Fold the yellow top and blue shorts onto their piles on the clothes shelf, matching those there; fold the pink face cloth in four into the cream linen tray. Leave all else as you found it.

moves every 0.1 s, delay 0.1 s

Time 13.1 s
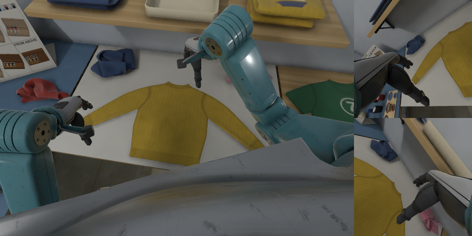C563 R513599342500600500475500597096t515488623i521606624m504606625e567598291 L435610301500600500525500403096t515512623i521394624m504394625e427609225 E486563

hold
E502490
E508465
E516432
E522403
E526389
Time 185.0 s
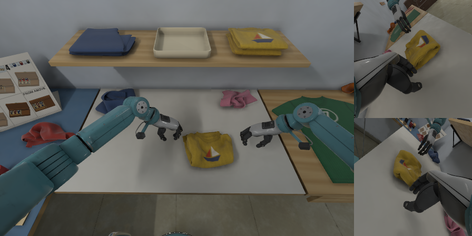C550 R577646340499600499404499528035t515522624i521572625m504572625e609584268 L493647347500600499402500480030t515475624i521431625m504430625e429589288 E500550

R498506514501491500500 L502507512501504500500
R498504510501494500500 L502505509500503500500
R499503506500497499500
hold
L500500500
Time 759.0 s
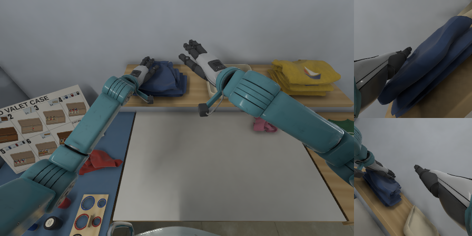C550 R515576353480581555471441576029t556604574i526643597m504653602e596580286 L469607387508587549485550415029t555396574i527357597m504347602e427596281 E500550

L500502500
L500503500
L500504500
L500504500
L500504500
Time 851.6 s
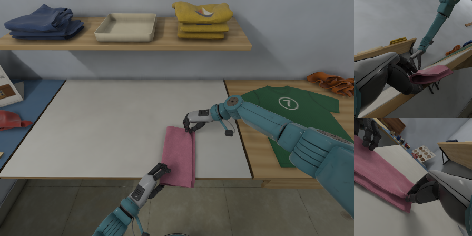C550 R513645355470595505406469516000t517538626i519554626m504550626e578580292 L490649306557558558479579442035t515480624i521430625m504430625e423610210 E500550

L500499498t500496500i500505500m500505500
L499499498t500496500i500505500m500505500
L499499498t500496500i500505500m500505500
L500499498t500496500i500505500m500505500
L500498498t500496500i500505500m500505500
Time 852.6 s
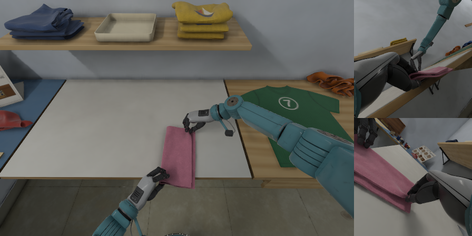C550 R513645355470595505406469516000t517538626i519554626m504550626e578580292 L489647304557558558479579442008t515468624i521446626m504445626e422609208 E500550

Lt500494500i500507498m500507499
hold
Lt501487496i499509497m501505497
Lt502476491i497516493m501509494
Lt503469487i496521490m501512493
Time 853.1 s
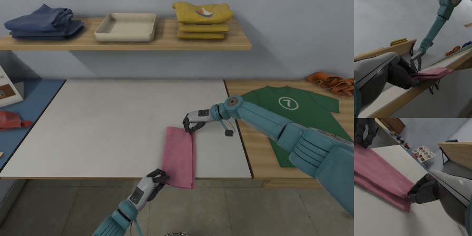C550 R513645355470595505406469516000t517538626i519554626m504550626e578580292 L489647303557558558479579442002t516466625i522450626m504449627e422609208 E500550

Li495519491
hold
hold
Li496520491
hold
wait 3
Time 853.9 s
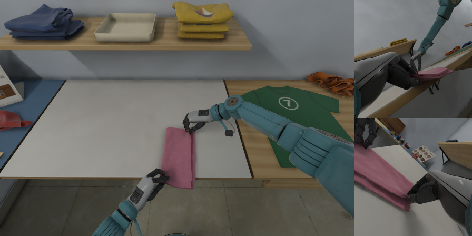C550 R513645355470595505406469516000t517538626i519554626m504550626e578580292 L489647303557558558479579442000t515465625i522451625m502450626e422609208 E500550

R501500500t500522491i501487494m500494496
R502501500t499508496i502499498m500504498
R503501500t498492498i501513500m500515499
R503501500t498487499i500513500m501516500
R503501500t498485499i500512499m501514500
R504502500t499492500i500505499m500506500
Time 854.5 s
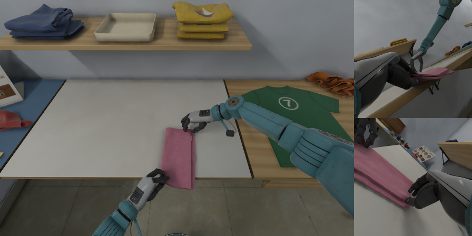C550 R514645355470595505406469516021t515530625i521566626m504565625e578580292 L489647303557558558479579442000t515465625i522451625m502450626e422609208 E500550

R506501500t500498500i500501500
R507501499
R508500499
R508500500
R508500500
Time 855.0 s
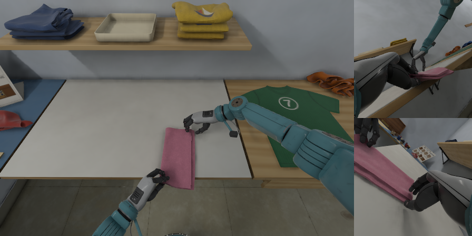C550 R517645355470595505406469516028t515525624i521568626m504569625e580581291 L489647303557558558479579442000t515465625i522451625m502450626e422609208 E500550

R509501499
R509500499
R509500500
R508500500
R508501499
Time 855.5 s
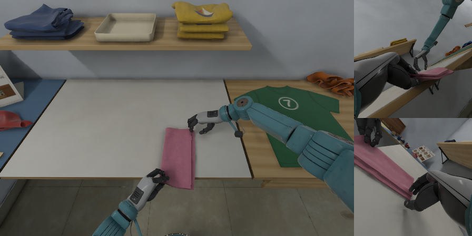C550 R522645355470595505406469516028t515525624i521568626m504569625e582581290 L489647303557558558479579442000t515465625i522451625m502450626e422609208 E500550

hold
R502500500
hold
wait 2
R502495499t500495500i500505500m500505500
R504489498t500489500i500511500m500510500
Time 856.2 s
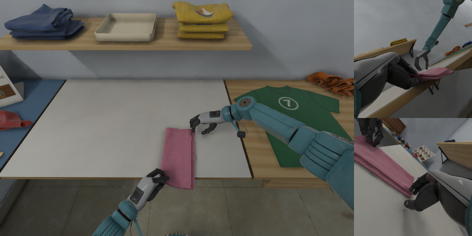C550 R524646355470595505406469516028t515525624i521568626m504569625e583581290 L489647303557558558479579442000t515465625i522451625m502450626e422609208 E500550

R507483496t500484500i500515500m500515500
R508481493t500482500i500517500m500517500
R508481491500502502500t500484500i500516500m500516500
R507483488501505504500e529495486
R506484482502508507500e534497478
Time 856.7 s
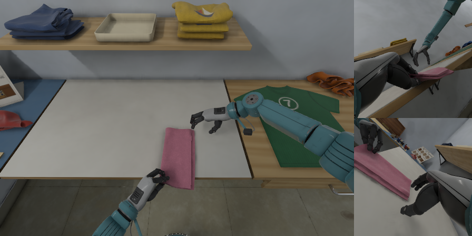C550 R527638352470595505406469517065t515507625i521587626m504587625e593578287 L489647303558558558479579442000t515465625i522451625m502450626e422609208 E500550

R506485476502511509500
R505486472502512511500
R504488469502512511500
R503490468502512510500
R503492468502512510500
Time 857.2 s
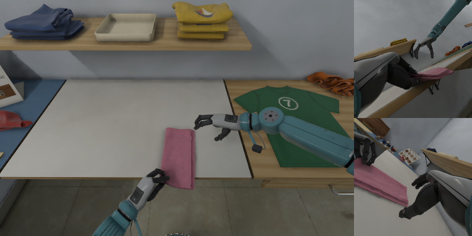C550 R529630342458590515416456531080t515499624i521594626m504594625e611578272 L489647303558558558479579442000t515465625i522451625m502450626e422609208 E500550

R502496468503511510500
R500499468503511511500
R499502468502512511500
R498503467502512510500
R496504466503512510500
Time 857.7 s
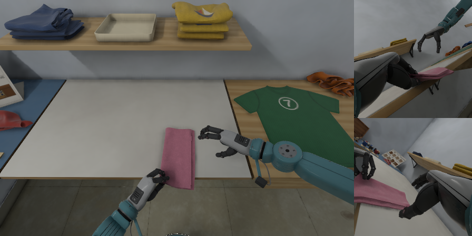C550 R530627324447579530436439547080t515499624i521594626m504595625e619583250 L489647303558558558479579442000t515465625i522451625m502450626e422609208 E500550

R496506465503512510500
R496507466502512510500
R495508468502512510500e457525431
R494510472502512509500
R493512475502511508500
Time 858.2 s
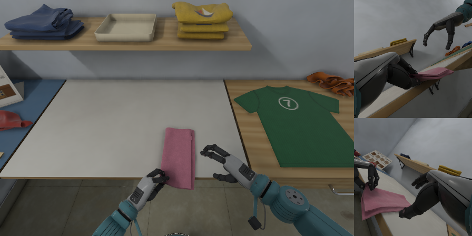C550 R528629308442568544457428555080t515499624i521594626m504595625e605598215 L489647303558558558479579442000t515465625i522451625m502450626e422609208 E500550

R491517480502508506500
R489523485501506504500
R489525489501504503500
R489524491501503503500
R491520493500502502500
